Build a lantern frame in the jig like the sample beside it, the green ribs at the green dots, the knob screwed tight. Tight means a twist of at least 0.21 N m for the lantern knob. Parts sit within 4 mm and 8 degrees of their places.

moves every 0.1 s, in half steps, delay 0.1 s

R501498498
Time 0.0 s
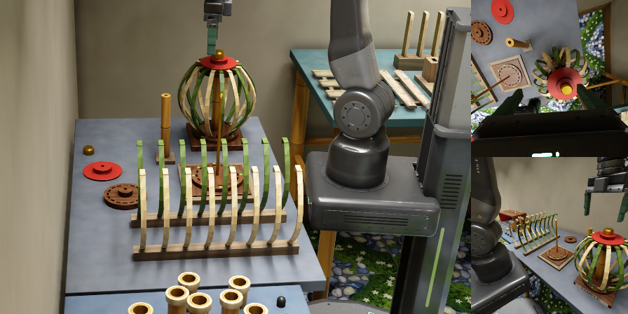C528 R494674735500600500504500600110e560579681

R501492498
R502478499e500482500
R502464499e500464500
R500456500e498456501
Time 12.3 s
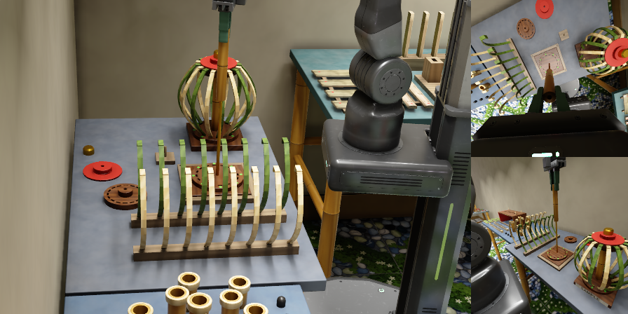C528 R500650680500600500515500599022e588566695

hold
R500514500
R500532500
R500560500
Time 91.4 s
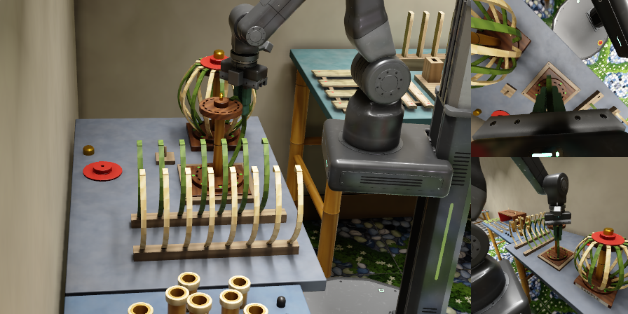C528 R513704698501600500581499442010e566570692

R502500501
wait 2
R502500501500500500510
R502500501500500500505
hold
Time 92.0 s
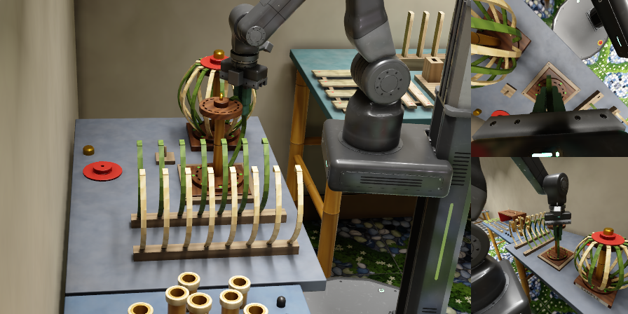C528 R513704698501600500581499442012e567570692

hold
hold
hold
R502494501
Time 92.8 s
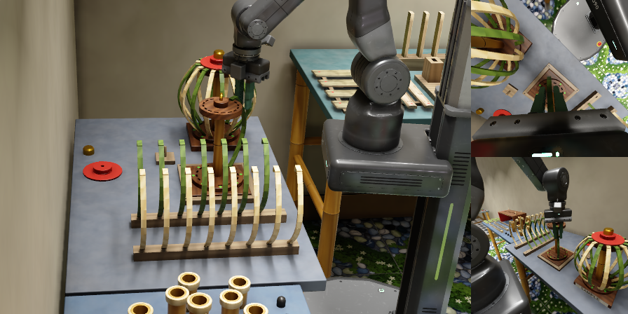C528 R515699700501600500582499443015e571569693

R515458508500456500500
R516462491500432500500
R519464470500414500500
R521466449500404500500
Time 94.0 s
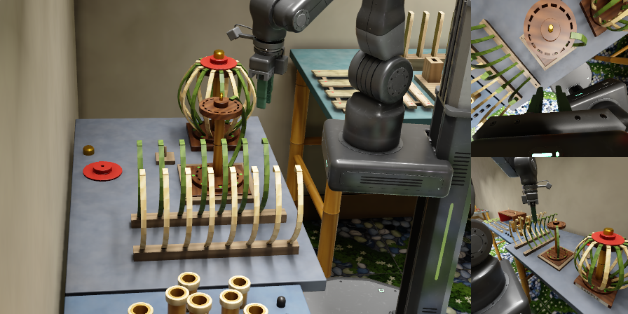C528 R525683663500600502530498595024e590566693

R506504401501398498500
R507506403501398496500
R505510405501400496500
R504516410501400496500
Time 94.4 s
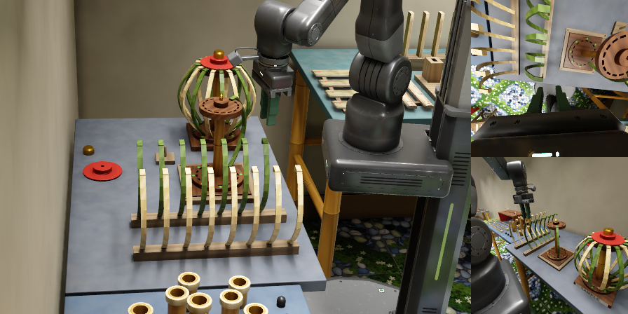C528 R526684643500600505457496590024e584567684

R506524417501400496500
R504532432501400496500
R504540453500400494500
R501544475498406494500
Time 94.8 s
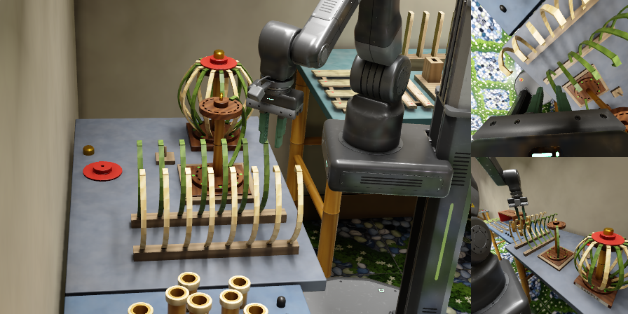C528 R527690626500600506407497537024e579570671

R499542496499422496500
R497542513499444498500
R498544523500472500500
R497542526
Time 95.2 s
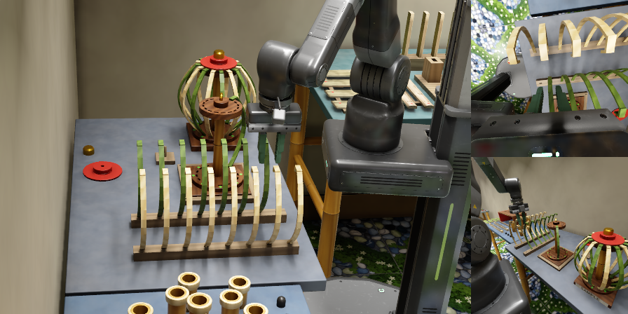C528 R527700626500600506401500486024e575573664

R498534521
R498524517498502501476
hold
R501500504500500500500
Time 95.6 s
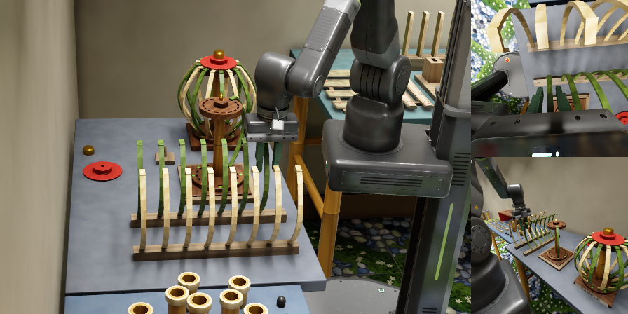C528 R526706629499600505401500486024e571575661

R501498502
hold
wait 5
R501500504
hold
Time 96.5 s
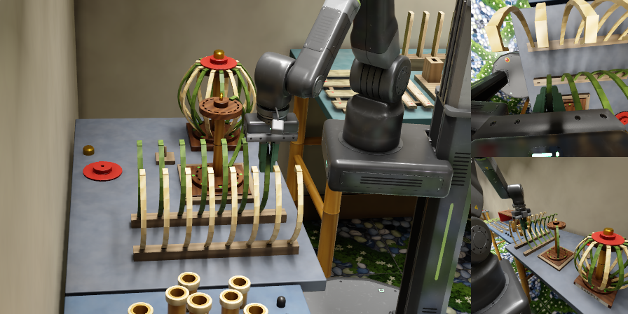C528 R526706629499600505401500486010e571575661

hold
hold
R501486504
R501470504
R499454504500504500500
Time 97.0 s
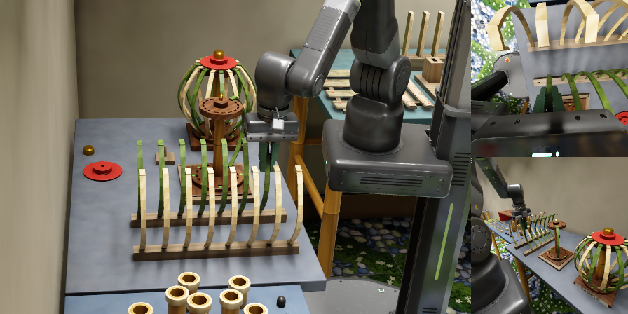C528 R526706630499600505401500486010e572574662

R502446506500512500500
R504436524501538502500
R509430549499564502500
R516438583499582502500
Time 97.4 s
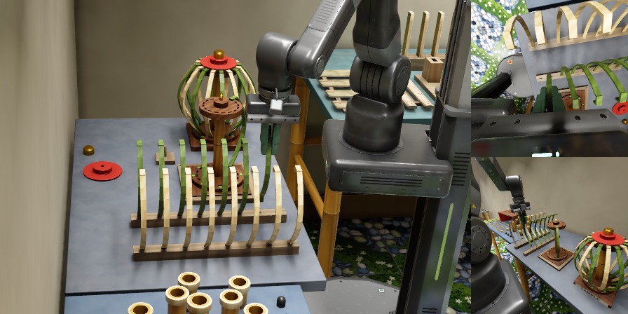C528 R527694632499600505400499499010e577571671

R523454608499590504500
R527474621499590504500
R526488626499588502500
R520502627499586502500
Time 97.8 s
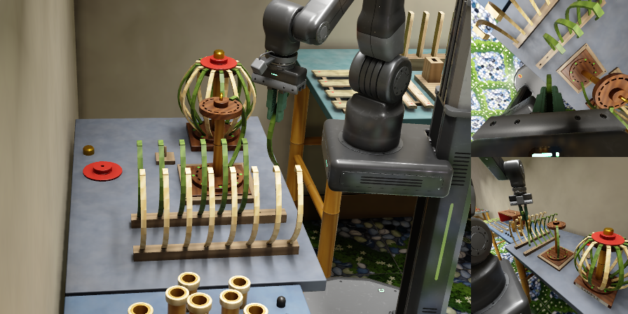C528 R531684653499600504419497559010e590566690

R516510626501586502500
R508520626501588502500
R493526624499592502500
R470532618499596502500
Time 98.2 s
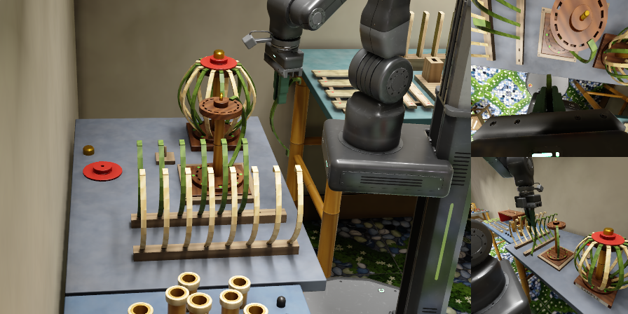C528 R535686679500600502471498596010e599565699

R447534608501598502500
R419532589500596500500
R399528571498594501500
R386524554500594500500
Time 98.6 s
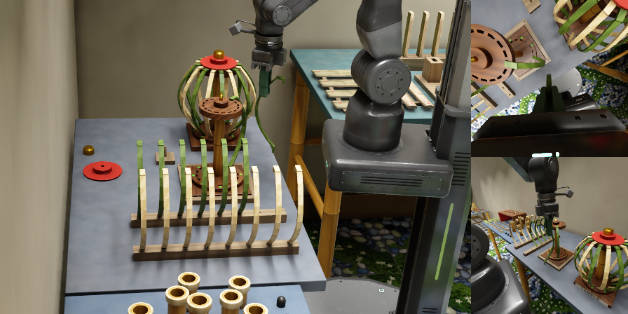C528 R524692702500600500541500591010e586566696

R384522538501594502500
R400518519501590502500
R427516506501580502500
R458512499500558500500
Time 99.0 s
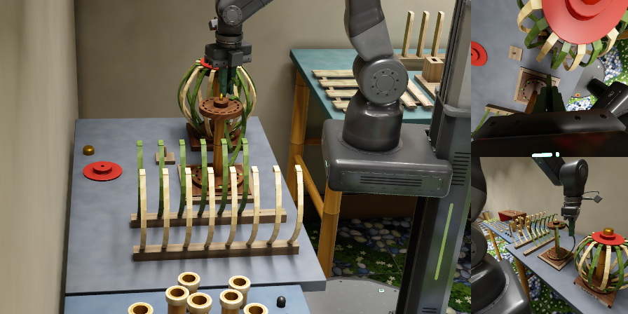C528 R501697710500600499590500544010e563571697

R482508495500534500500
R497504497501516502500
hold
R502500499
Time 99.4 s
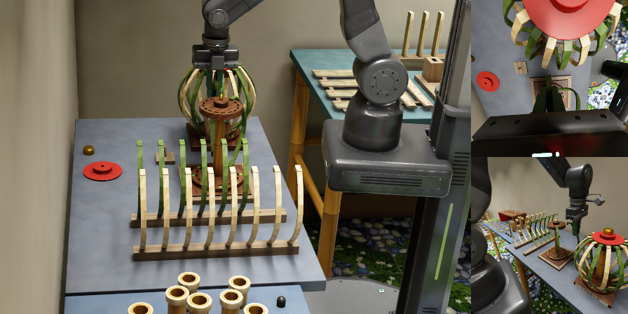C528 R496699710500600499599500515010e558573696

R500498500498500501500
hold
hold
R502500499
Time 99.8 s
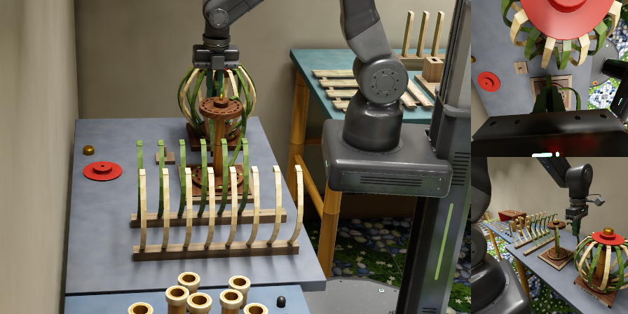C528 R496699710499600498599501514010e558573697

hold
R503500497
hold
hold
hold
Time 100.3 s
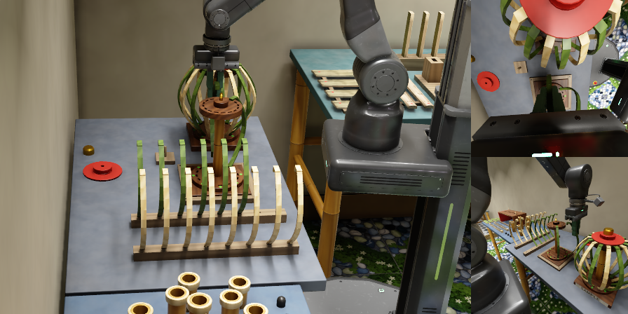C528 R496699710499600499599501515010e558573696

R501500498
R502500493
R503500489
R505500488
R505500488
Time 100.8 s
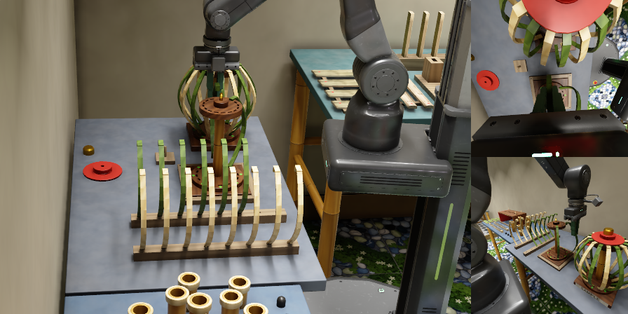C528 R496699708499600499599501515010e558572696

R503500489
R503500489
R503500489
R503500489
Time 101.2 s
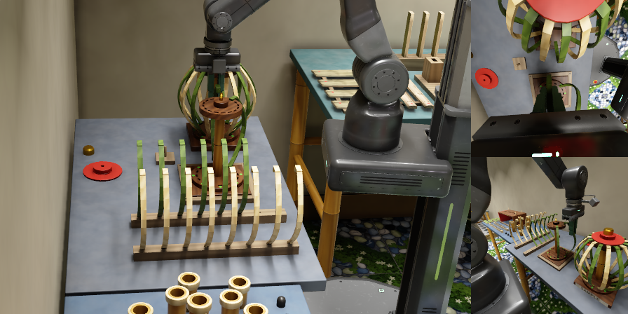C528 R497699706499600499599501515010e558572695

R503500489
R503500489
R503500489
R503500489
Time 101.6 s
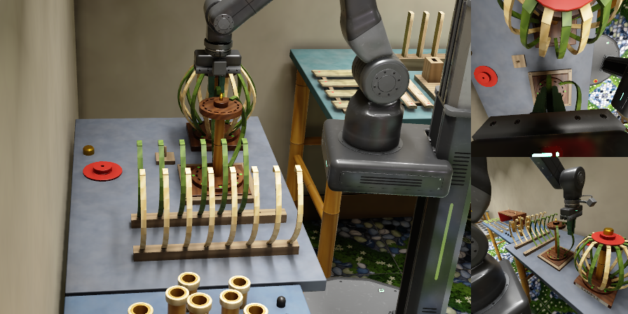C528 R497699703499600499599501514010e559572694

R502500493
R501502496
R502504499
R502504499
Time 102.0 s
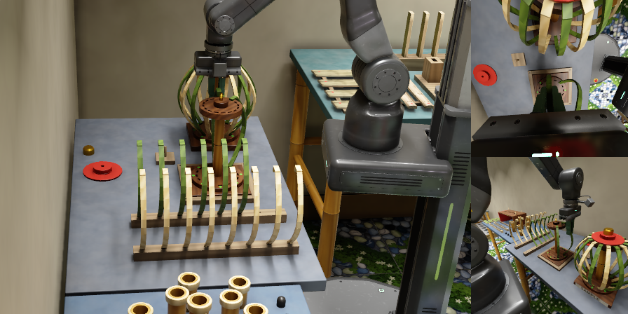C528 R497700702499600499599501514010e559572693

R502504499
R502504499
R500502500
R500502500
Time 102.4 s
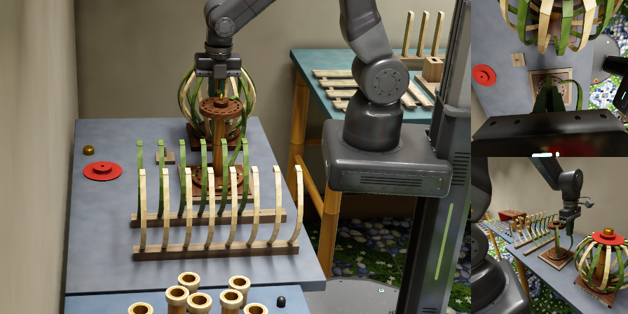C528 R497701702499600499599501515010e558573693

R500504500
R500506500
R500508500
R502508499
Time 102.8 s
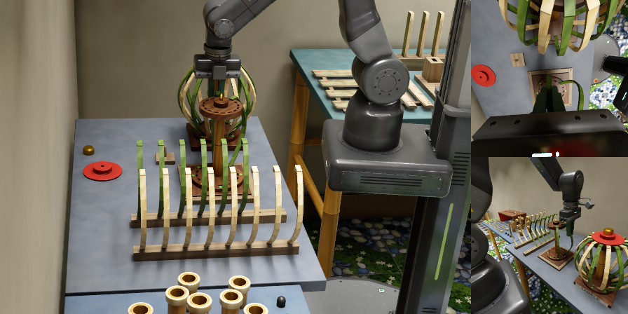C528 R497702702500600499599500514010e557573693

R502508499
R502506499
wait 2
R502502499500500500510
R502502499500500500505
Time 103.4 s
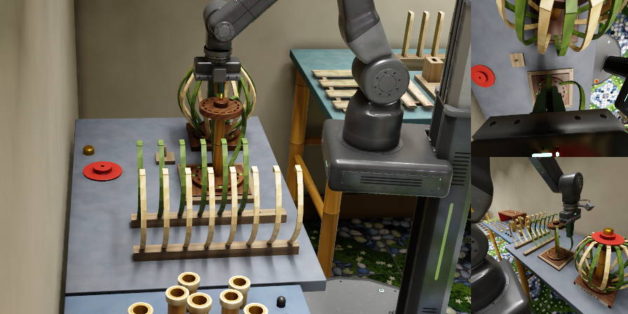C528 R497703702499600499599501515010e556574693

hold
hold
R501496502
R500484508
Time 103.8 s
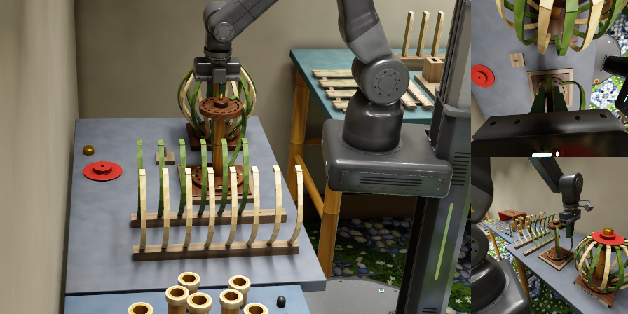C528 R497704702500600499599501515015e555574693

R500472516
R500460521500496500500
R498452521500486500509
R497450511500462500500
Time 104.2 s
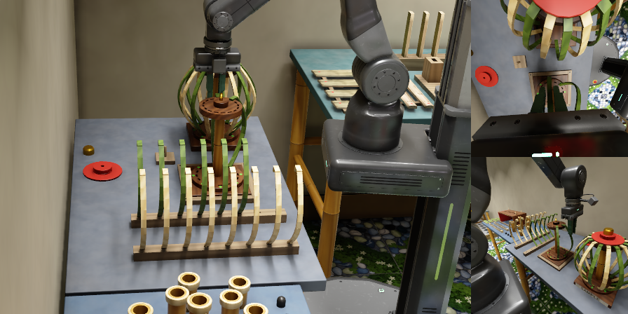C528 R496697705500600499599501517015e559572695

R498448492502436499500
R499440457502418501500
R500436423502408501500
R504442395502404499500
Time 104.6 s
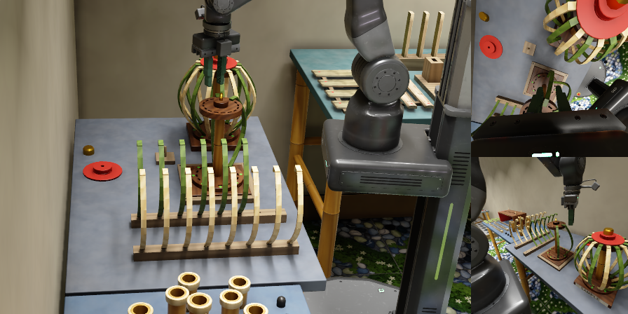C528 R496685700499600499578501562024e567570694

R509456381502404499500
R515472374504402499500
R523486371503400497500
R529502372501400498500
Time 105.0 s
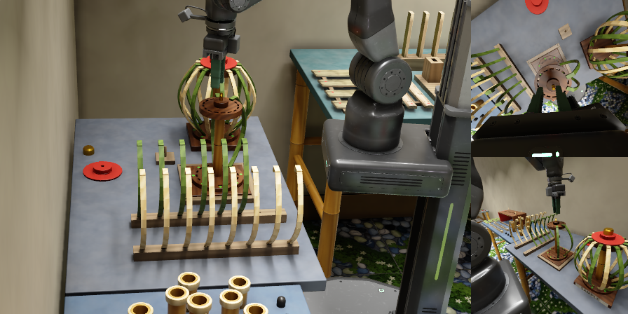C528 R498677674499600502517498599024e574568689

R536514374501400498500
R541524377501400496500
R544534380501402496500
R543544385501402496500
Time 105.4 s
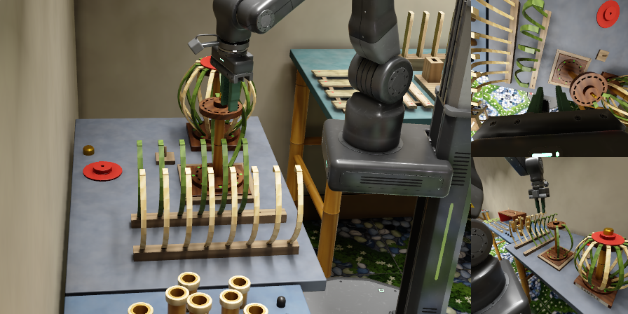C528 R505680648500600504445496584024e574569681

R543552393501400496500
R539558408501398496500
R533560431500402494500
R521552463500416494500
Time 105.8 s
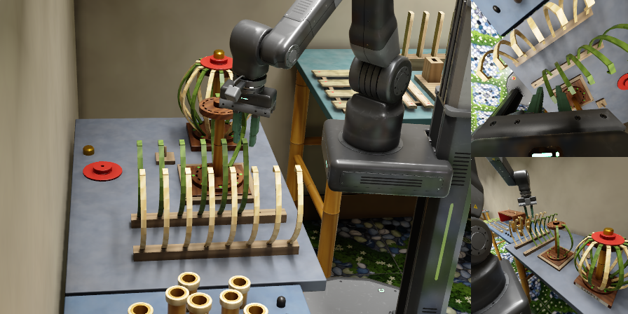C528 R514691626499600506403498524024e571573668

R509544493499436496500
R502542514498466499500
R498544523
R498540523500498500500
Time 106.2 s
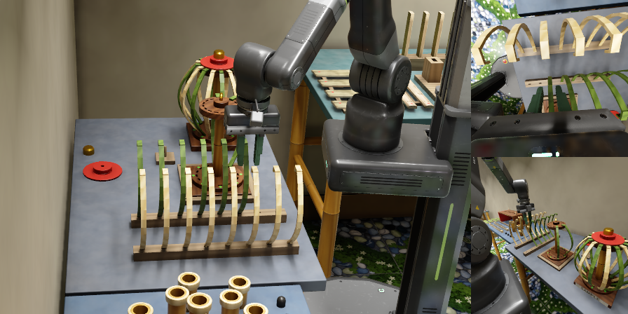C528 R515701625500600505401500486024e568576661

R497530519500500500476
R499516511
hold
hold
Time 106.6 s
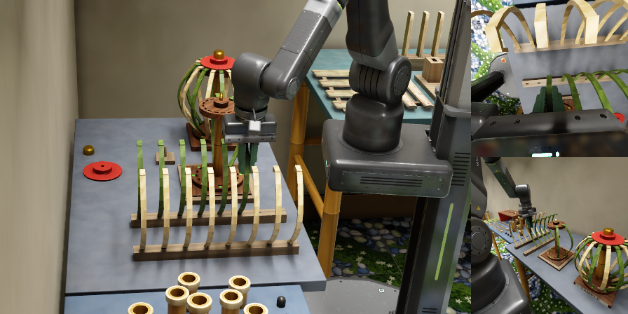C528 R515707628500600505401501486010e565578659

hold
R501498502
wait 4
R501496504
hold
hold
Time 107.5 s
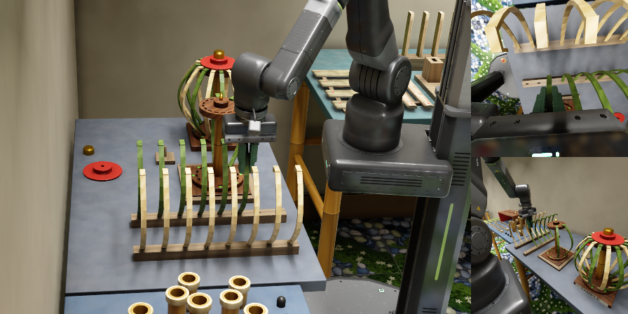C528 R515707628500600505401501486010e565578659

hold
R501496504
R501486504
R501474504
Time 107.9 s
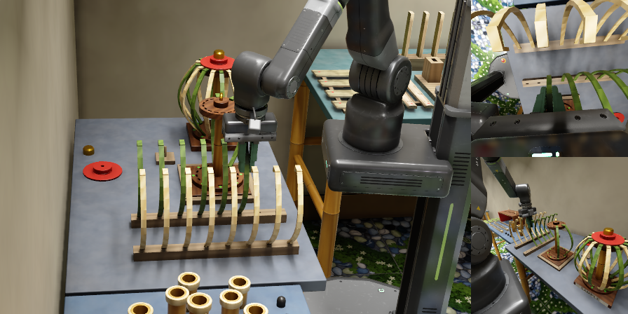C528 R515706628500600505401501486010e565578659

R501460502
R501448502501502502500
R501430504501510502500
R501414510500520500500
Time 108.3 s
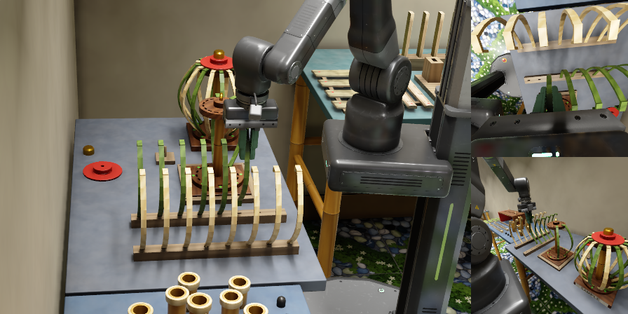C528 R515696628499600505401500487010e569575664

R498398521500534500500
R491394536499548502500
R479408553499564502500
R465432568499576502500
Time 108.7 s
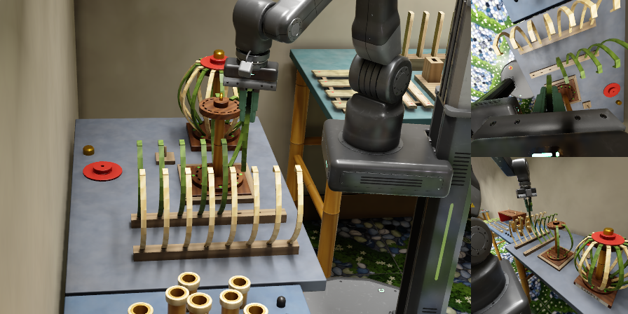C528 R513675633499600504401498517010e577569676

R445464579499584502500
R430490586499590502500
R424514587499592502500
R422528588497588503500
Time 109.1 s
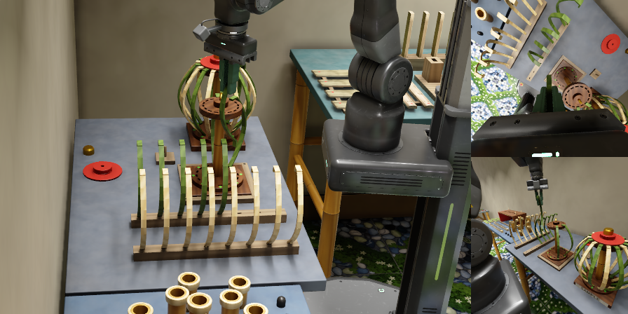C528 R501669650500600503431498572010e577568683

R425540589497584503500
R429546590499582502500
R436552590501578502500
R442556593499576502500
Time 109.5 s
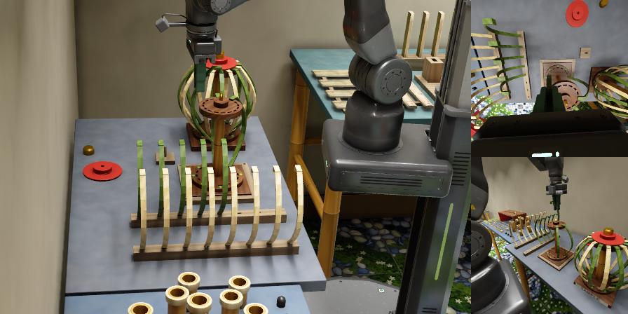C528 R485677669501600501487499599010e565571684

R452560596499574502500
R462562595498570501500
R476560587500562500500
R490556575500552500500
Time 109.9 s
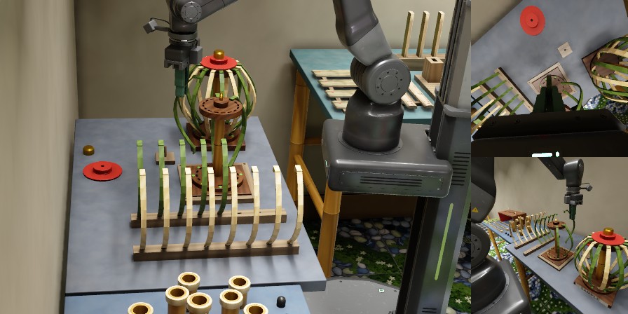C528 R476690689501600499539501592010e551576688

R503542549501536502500
R510528522501520502500
R510514506500508500500
R504504501500502500500
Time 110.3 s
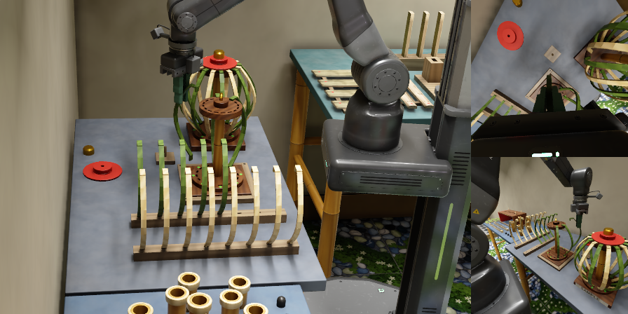C528 R476698698500600499560501580010e545579691

hold
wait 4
R502500499
hold
hold
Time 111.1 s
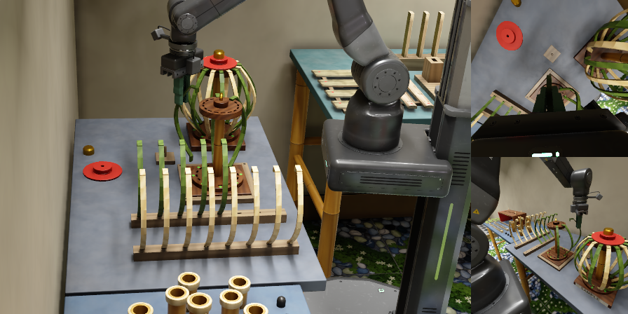C528 R476699698500600499560501580010e545579691

hold
R506498498
R509498495
R511500495
R511500495
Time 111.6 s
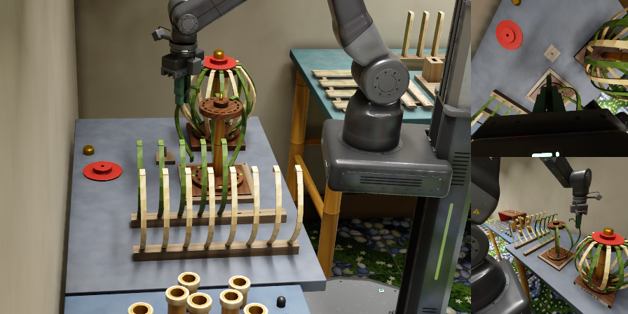C528 R476699697500600499560501580010e546578691

R511500493
R511500493
R512500492
R512498492
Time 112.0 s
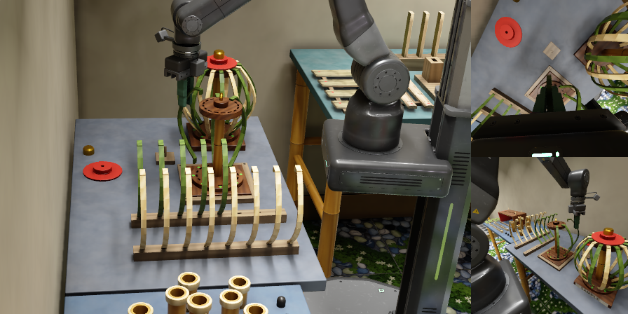C528 R478699696500600499560501580010e547578690

R511498493
R511498495
R511500495
R512500492
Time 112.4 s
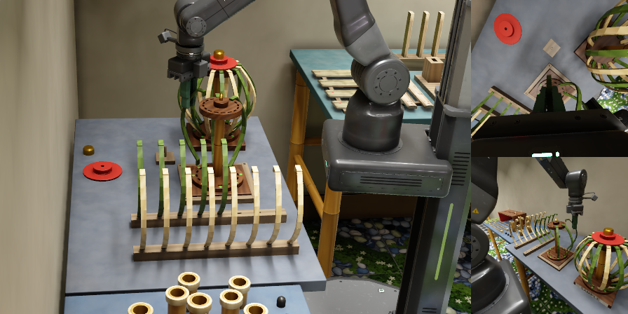C528 R480699695500600499560501580010e548577690

R511500493
R509500495
R506502498
R504504499
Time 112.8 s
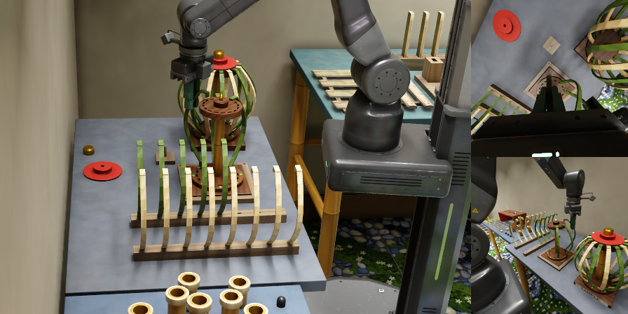C528 R482699693500600499560501580010e549577689

R502504499
R502504499
hold
R501502502
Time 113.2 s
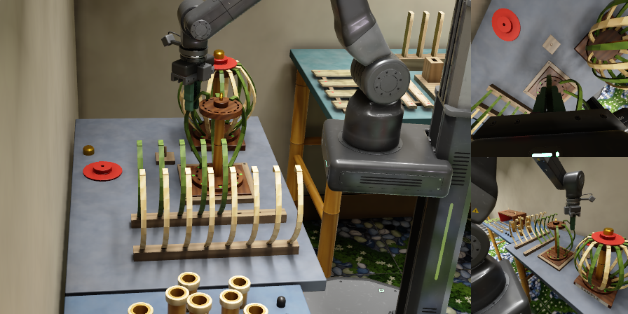C528 R482700693500600499560501580010e549577689

R501502502
R500504500
R502504499
R502506499
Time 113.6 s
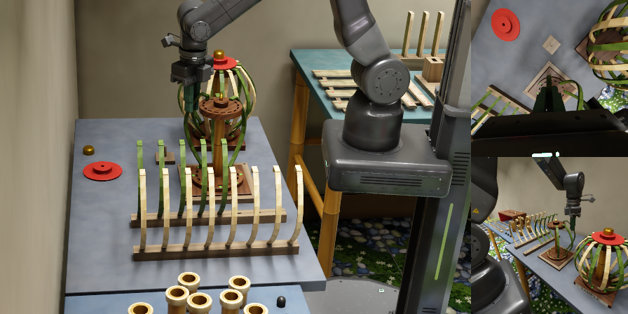C528 R482701693500600499560501580010e548577689

R502508499
R502510499
R502506501
R502502501
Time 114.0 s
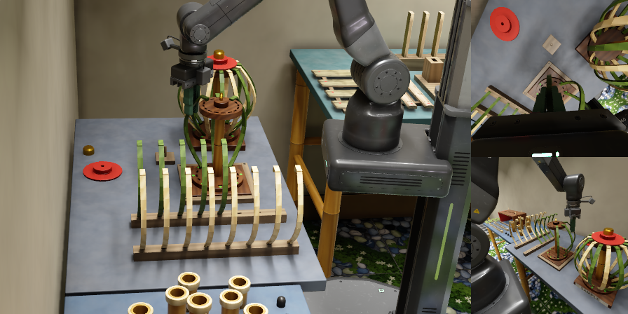C528 R482703693500600499560501580010e547578689

hold
hold
R502500499500500500510
R502500499500500500505
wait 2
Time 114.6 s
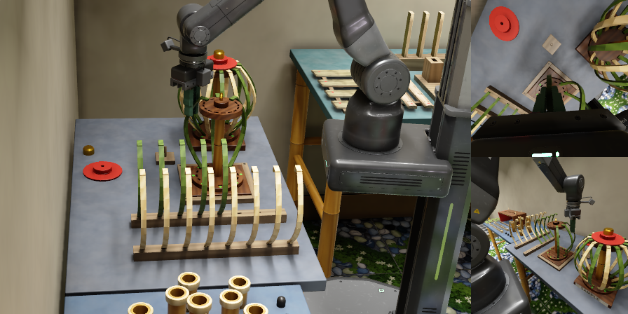C528 R482704693500600499560501580010e546578689

R502498501
R499490504
R494478508
R488466509
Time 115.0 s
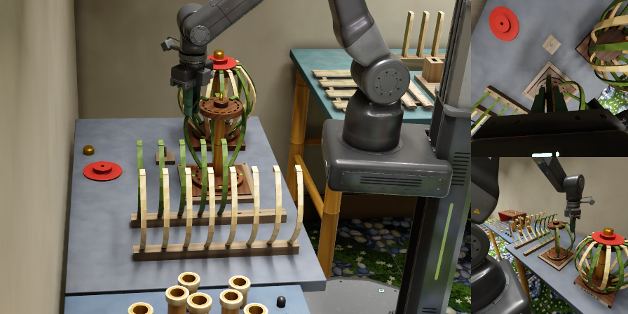C528 R482703693500600499560501580015e547578689

R483454513500496500509
R485450498500478500500
R493454475500456500500
R504456439502436501500
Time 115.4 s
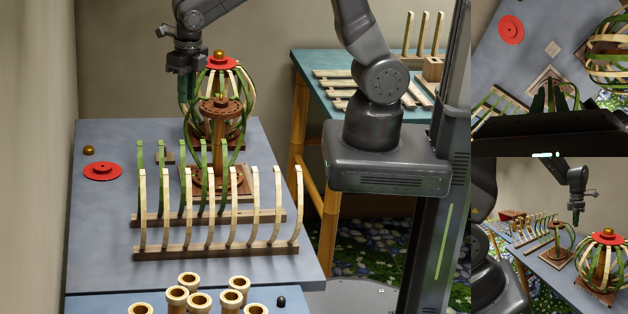C528 R479694695500600499554501584024e550576690

R512456408502422501500
R521458388502418499500
R526464385502418499500
R531470386502416499500
